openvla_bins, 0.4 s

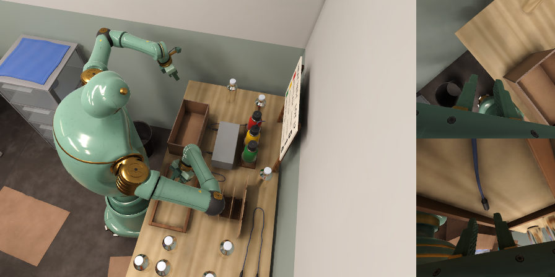R -168 227 1366, -46 77 43, 71 62 -34, 28. L -173 -336 1506, 28 36 89, 42 78 -45, 28. Base. Camera 1355, 2 -50 -87

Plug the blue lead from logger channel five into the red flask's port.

120 145 136 128 128 128 64 128 128 128 128 128 128 64 128 128 128
